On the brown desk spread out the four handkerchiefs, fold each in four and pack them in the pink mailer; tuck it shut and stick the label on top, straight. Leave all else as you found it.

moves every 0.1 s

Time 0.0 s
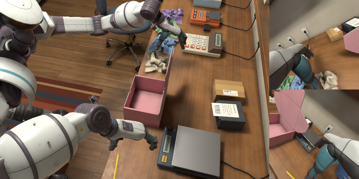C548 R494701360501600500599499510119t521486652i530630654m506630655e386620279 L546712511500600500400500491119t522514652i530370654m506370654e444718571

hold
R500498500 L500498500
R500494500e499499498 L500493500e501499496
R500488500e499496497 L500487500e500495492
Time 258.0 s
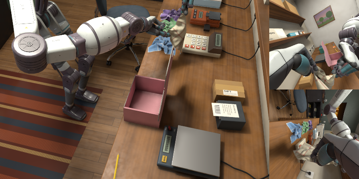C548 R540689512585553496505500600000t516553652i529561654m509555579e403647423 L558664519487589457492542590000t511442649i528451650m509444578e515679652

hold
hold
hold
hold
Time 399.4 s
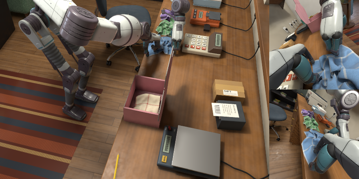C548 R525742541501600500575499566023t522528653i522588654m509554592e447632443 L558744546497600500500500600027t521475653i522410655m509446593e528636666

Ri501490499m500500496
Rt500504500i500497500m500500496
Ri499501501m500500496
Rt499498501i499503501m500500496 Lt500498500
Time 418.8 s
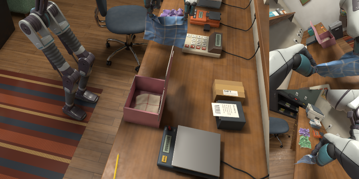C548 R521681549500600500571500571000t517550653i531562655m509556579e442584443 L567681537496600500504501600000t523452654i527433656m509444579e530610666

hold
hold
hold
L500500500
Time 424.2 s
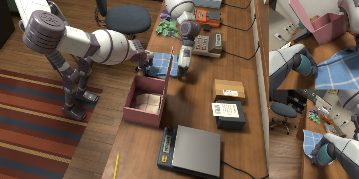C548 R513741500500600500563500578000t517550653i531562655m509556579e420626425 L560742488497600500509500600000t523452654i527433656m509444579e531645612

hold
R500501500501500499500 L500502500501500500500
R500503500 L500503500
L500503500501500500500
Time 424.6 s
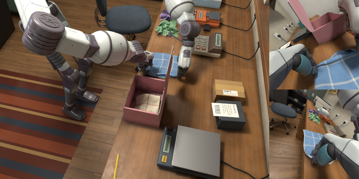C548 R513742500501600501563499578000t517551653i531562655m509556579e419627425 L560743488497600501509499600000t523452654i527433656m509444579e531645611

R500502500 L500502500
hold
L500501500
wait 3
R500501499501500500500t506515495i497484493m500500501 L500501499t500484494i501519493m500500501
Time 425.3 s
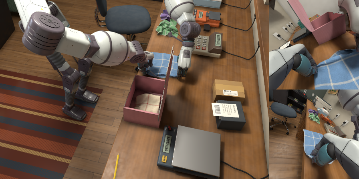C548 R513742500501600501563499578000t517551653i531562655m509556579e419627425 L560743488497600502509498600000t523452654i527433656m509444579e531645611

R499501498t505506498i496493497m500499506 L500501498t499492496i499509496m500501506
R498501497t506501500i496501499m500500507 L500501497t499498499i498501499m500502510
R498501497t507495501i497506500m500498510 L500501497t499504500i498494499m500500508
R498501497t509496501i499505500m500499509 L500501497t500502500i500497499m499500508
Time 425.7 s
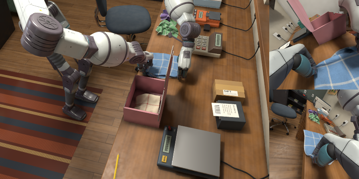C548 R512742500501600502563498578000t516548653i525567655m509555587e418628424 L560744487497600502509498600000t521453653i525432655m509446588e530646610

R498501497t508494501i498508500 L500500497t500505500i499494499
R498501497t505496501i499505500 L500500497t500503500i500497500m500500503
R498501497t502493500i498508499 L500500497t500506500i499495500
R498501497i499503500 L500501497
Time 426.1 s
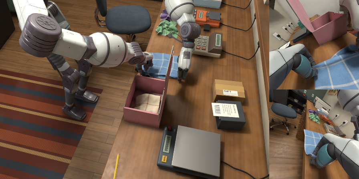C548 R512742498501600502563498578000t524544653i524574655m509554593e416628424 L560744486497600502509498600001t521458653i524426654m509446593e530646609

R498501497t499490500i499504500 Lt500508500i499494500
R498501497 L500500498t500505500i499497500
R498501498t498490500i499505500 L500500497t500508500i499495500
R498501498 L500500497
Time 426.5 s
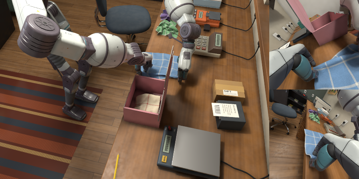C548 R511742497501600501563498578011t523535653i523579655m509554593e415628423 L559743485497600502509498600011t521465653i523421654m509446593e530646608

R498501497t498490500i499506500 L500501497t500505500i499494500
R498501497 L500501497t500501500i499496500
R498501497t499492500i499507500 L500500497t500503500i499494500
R498501497i499506500 L500500497
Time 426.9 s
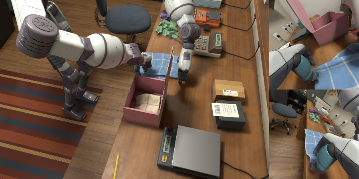C548 R510742496501600501563498578023t521526653i522585655m509554593e414628423 L559744484497600502509498600019t521470653i523415654m509446593e530646607

R498501497t500492501i499509500 L500501497t500505500i499495500
R498501498t500494501i499507500 L499501497t501503500
R498501498t500492500i499507500 L499500497t500504500i499496500
Rt500493500i500503500
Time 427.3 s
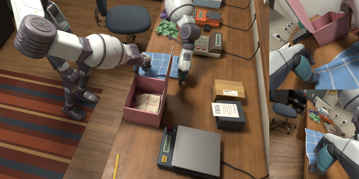C548 R509742495501600501563498578035t521519653i521595655m509554593e413628422 L559744483497600502509499600026t521474653i522410654m509446593e529647606

Ri500501500
R500501500t500498500i500499500
Rt501505500i501496500 L501501500
Rt501513499i501491499m500500497
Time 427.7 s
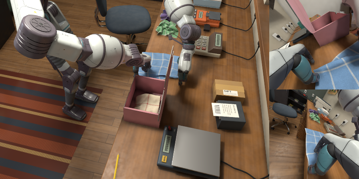C548 R509742495501600501563498578036t521518653i522593655m509554593e412629422 L559744483497600502509499600028t521476653i522408654m509446593e529647605

Rt502518498i502486498m500499496
Rt501516498i501488498m500499496
Rt500493501i499509501m499500503 Li500500501
Rt499486502m500500503
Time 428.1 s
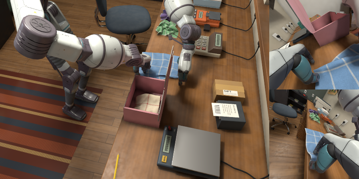C548 R509742495501600501563498578023t522528652i522589654m509553591e412629422 L559744483497600502509499600028t521476653i522409655m509446593e529647605

Rt499484502
Rt499490501m500501501 L500501500
Rt499493500
Rt500496500 Li500501499
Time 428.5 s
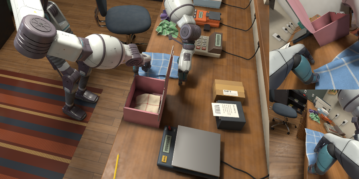C548 R509742495501600501563498578038t521516653i522595655m509554593e413629422 L559743483497600501509499600028t521476653i522409655m509446593e529647606

Rt500499500
hold
R500500500t500502500 L500499500i500499500
R499497500500501500500 L499496501
R499492500501503499500t500503500 L497492502501500499500
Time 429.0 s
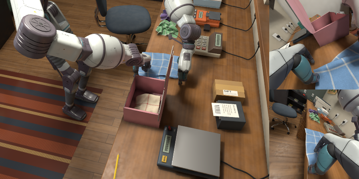C548 R509741495501600501564498577037t521517653i522595655m509554593e412628422 L559743483497600502509498600028t521476653i522409654m509446593e529646606

R498485500502505498500t501503500 L494487504502500497500
R496482499502508498500t501503500 L490485507503500496500
R492483499503511497500t500502500e481490493 L483488511503500494500e508470510
R489487499504512496500e472499491 L478493514503500494500e507467510
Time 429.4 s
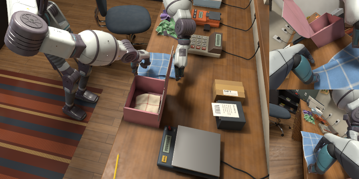C548 R507734495505600505573493568034t521520653i522595655m509554593e407623420 L554738487504600506508494599028t521476653i522408654m509446593e532637609

R486490498504513495500e466507490 L473497515504501494500
R486492498505513494500t500503500i500497500 L471498513504501494500
R485495499505514494500t500502500i500498500 L469501511504501494500
R487496497504514494500t500507499i500493499m500500498 L471502508504501495500
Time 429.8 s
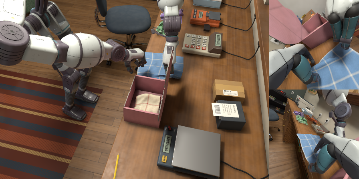C548 R501731494514599509584483552031t521522653i522593655m509554593e391631416 L542737493514598510509488599028t521476653i522408654m509446593e534624611

R488498496503515494500t500502500i500499500m500500501e456533499 L473505506504500495500e499485492
R489499497503514493500t500504500i500496500m499500500e461529501 L480507505503500496500e499491491
R491499498503513493500t500499500i500502500m500500501 L491507502502500498500
R492501499502511495500i500501500 L497509501
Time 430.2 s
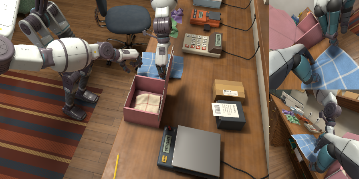C548 R497730493525596510590474533027t521525653i522591654m508554593e374643417 L536740495519597514508484598028t521476653i522408654m509446593e534620609

R495501499501507496500t500498500 L501506500
R497501499501504497500 L501504500
Re492507502
hold
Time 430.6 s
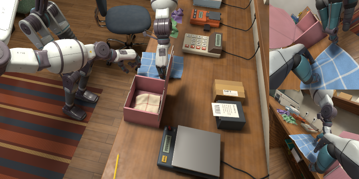C548 R496730493528595509591470528029t521524653i522592654m509554593e368648418 L536741495518597514508484598028t521476653i522408654m509446593e534622608

hold
hold
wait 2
L500501500
L500502500
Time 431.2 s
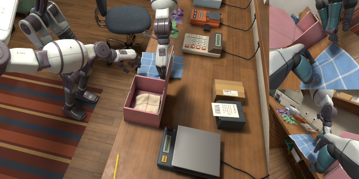C548 R496730493528595509591470528029t521524653i522592654m509554593e368649418 L536742495518597514508484598028t521476653i522408654m509446593e534622608

L500502500
L500502500
L500502500
L500502500
L500500500
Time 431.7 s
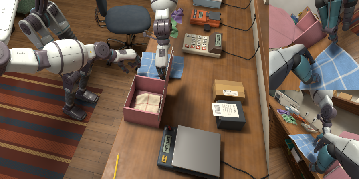C548 R496730493528595509591470528029t521524653i522592654m509554593e368649418 L536742495518597514508484598028t521476653i522409654m509446593e534622608

hold
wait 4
L500500499
L500501496
L499502493
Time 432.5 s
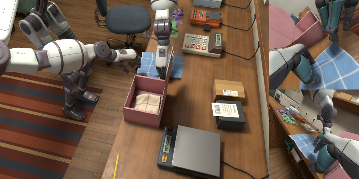C548 R496730493528595509591470528029t521524653i522592654m509554593e368649418 L536742494518597514508484598028t521476653i522409654m509446593e534622607

L499502492
L500502492
L500502491
L499503491i499497501
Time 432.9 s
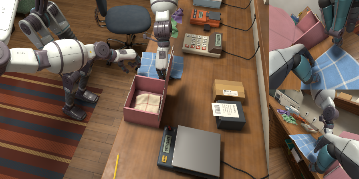C548 R496730493528596509591470528029t521524653i522592654m509554593e368649418 L536742490518597514508484598027t521476653i522410654m509446593e533623605

L499503492
L499502492i499495501
L499503492i499494501
L499503493
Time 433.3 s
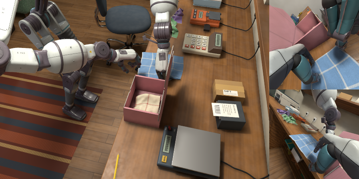C548 R496730493528595509591470528029t521524653i522592654m509554593e368649418 L535742487518597514508485598027t521476653i522411655m509446593e532624602

Li499493500
L500503498
Li499492500
Li499492501
hold
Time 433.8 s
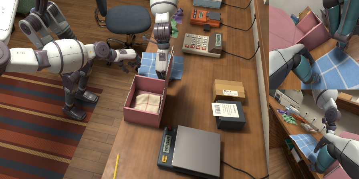C548 R496730493528595509591470528029t521524653i522592654m509554593e368649418 L535742486518597514508485598028t521476653i522409654m509446593e532625601

Rt500498500i500502500 L500501501i499493501
R501500499500501500500 L500499503501498501500i499493501
R501500499500502500500 L500494507500496502500
R501500499501504501500 L499486512499493503500
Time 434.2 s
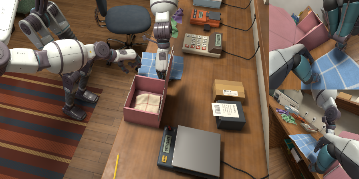C548 R496730492528596509592470527031t521522653i522594655m509554593e367649418 L535741488517598514506485599031t521476653i521402655m509446593e533624603

R501499500501505501500t500497500i499503500 L498481518499489504500i500503499
R501499500500505500500t500496500 L498482523498487505500i501505499e505487527
R500501500500504500500 L497485525497486504500i501505499
R501500499501504500500i500501500 L496487527497485503500
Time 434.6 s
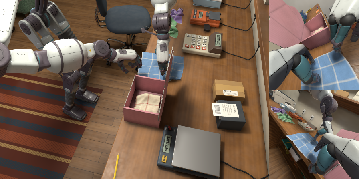C548 R497730492528596508593471521036t521519653i521596655m509554593e367651419 L534734497509599513489488599029t521476653i522407654m509446593e535619614

R501500500501504499500 L494490528497485502500i500501500
R501501500500504499500 L494491528497485502500
R501501500500503499500 L493493528497485502500
R501501501500503500500 L494493528497485502500
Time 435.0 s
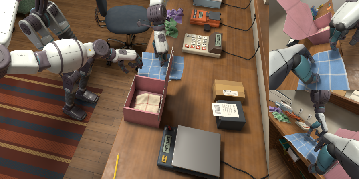C548 R497730492529595508594470515036t521519653i521597655m509554593e366654420 L532730508503599510467492594029t521476653i522407654m509446593e536622631

R501501500500504500500 L493495527497485502500
R501501500501504500500 L492496526497485501500e496510531
R500502499501504499500 L490498524496485501500e495512529
R501502499500504499500 L490499522496486500500e495514527
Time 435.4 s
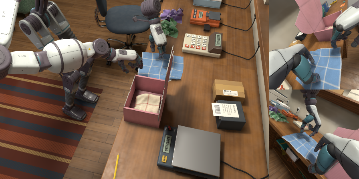C548 R498731492530595507595469510036t521519653i521597655m509554593e366656421 L528728519499600504447496585029t521476653i522407654m509446593e534627645

R501502499500504499500 L488502522495486499500e494518526
R502502499500504499500 L486503522495486497500
R502502497501504499500 L485503523494486496500
R502503497501504499500 L483505523494487496500
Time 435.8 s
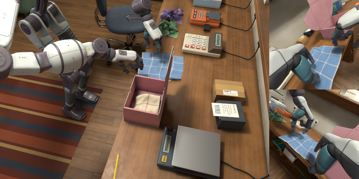C548 R498732491532595506595468504036t521519653i521597655m509554593e365659422 L523728528502600496431504572029t521476653i522407654m509446593e531636656

R502503497501504499500 L483506522494487496500
R502504497500504499500 L483508520494487495500e490524513
R503505497500504499500 L484508518494486495500e491523509
R503505497501504499500 L485509515494486496500e491525505
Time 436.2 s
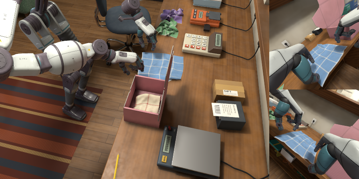C548 R499733490533594505594467498036t521519653i521597655m509554593e365661423 L517731537510599488419515556029t521476653i522407654m509446593e527645663

R503506497501504499500 L487510512494487496500e492526502
R503506498501504499500 L490510509494487495500
R503506499500504498500 L493511505494488493500
R504507499500505497500 L495513503495491490500
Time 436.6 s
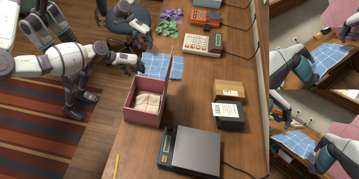C548 R501735489535593504593465492036t521519653i521597655m509554593e365665424 L513734540519596480411526538029t521476653i522407654m509446593e523657664

R503510500501505496500 L495516502495494488500
R504511501501505496500 L496517501495494486500e492527487
R503511502501505495500 L496518501494494486500e491527484
R503511502500505495500 L497518500495495486500
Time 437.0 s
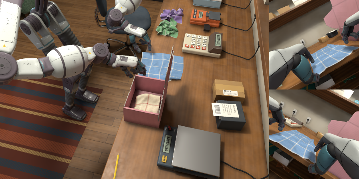C548 R503739489541591503590460485036t521519653i521597655m509554593e364671428 L512740541538589475414544527029t521476653i522407654m509446593e520668659

R502512501500505495500 L497518501495497486500
R502510501499504495500 L498516500496498485500
R501510502499503495500e497513508 L499515501497499485500e493519487
R500509502499503495500 L500513500497500486500e492517490
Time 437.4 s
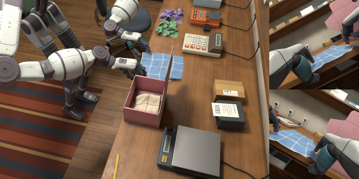C548 R504744489547588500586454480036t521519653i521597655m509554593e363678432 L512746541557577471425563520029t521476653i522407654m509446593e515678654

R500508500499502496500 L501511500497500489500e489518498
R500505500499502498500 L500508500498500493500e489516503
R500502501499501499500 L500504500499500496500e492510504
Le496504503
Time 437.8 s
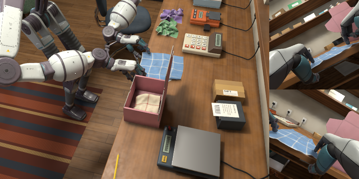C548 R504746489550586497584450478036t521519653i521597655m509554593e362681434 L512749541565569469433572518029t521476653i522407654m509446593e511684654

hold
R500501500
hold
Lt501501500
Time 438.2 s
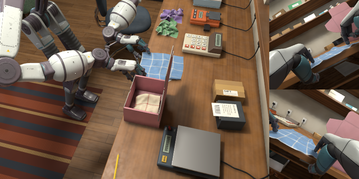C548 R504746489551586497584450478036t521519653i521597655m509554593e362682434 L512749541565569469433572518029t521476653i522407654m509446593e511684654

R500501500 L501501500
R500502500 L501503500t500501500
R500503500 L500503500
R500503500 L499503500
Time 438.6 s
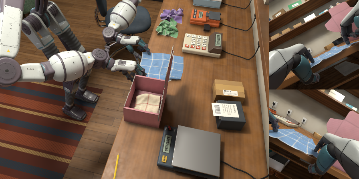C548 R504747489551586497584450478036t521519653i521597655m509554593e362682434 L513750541565569468433572518030t521477653i522407654m509446593e511685654

R500503500 L500503500
R500503500 L500503500
R500503500 L500502500
R500500500 L500500500
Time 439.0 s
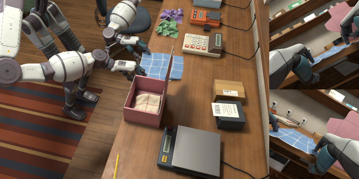C548 R504748490551586497584450478037t521519653i521598654m509554593e362683434 L512751541565569468433572518030t521477653i522406654m509446593e510685654

hold
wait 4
Li500501500
L500501500
L500502500
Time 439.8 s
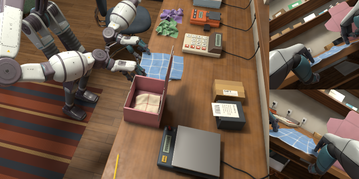C548 R504747490551586497584450478037t521519653i521598655m509554593e362682434 L513751541565569468433572518030t521477653i522407654m509446593e510685654

L500503500i500502500
L500500500
hold
Ri501499500
hold
